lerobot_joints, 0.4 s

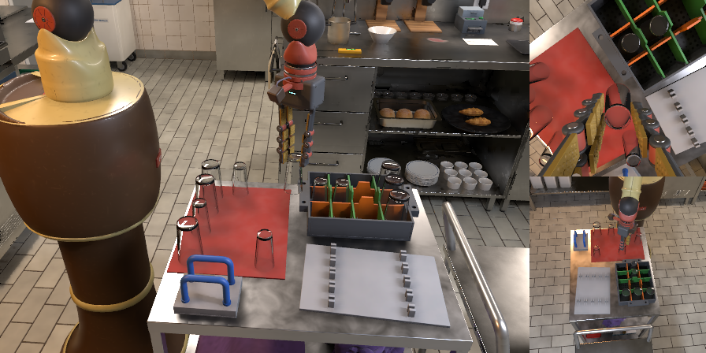R joints 21 16 35 91 -1 39 -75, 548 -202 196, -1 -1 -100, 81 -59 0, 32. Torso joints 415. Base. Camera 461 -1072 699, 2 84 -54, 100 -2 0
{"j1.pos": 21.1, "j2.pos": 15.9, "j3.pos": 34.7, "j4.pos": 90.5, "j5.pos": -0.8, "j6.pos": 38.9, "j7.pos": -74.6, "grip.pos": 24, "t1.pos": 415.1, "forward.pos": 0.0, "left.pos": 0.0, "turn_left.pos": 0.0}

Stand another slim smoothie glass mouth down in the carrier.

{"j1.pos": 11.3, "j2.pos": 21.5, "j3.pos": 29.6, "j4.pos": 81.4, "j5.pos": 0.0, "j6.pos": 47.2, "j7.pos": -65.4, "grip.pos": 18, "t1.pos": 415.1, "forward.pos": 0.0, "left.pos": 0.0, "turn_left.pos": 0.0}
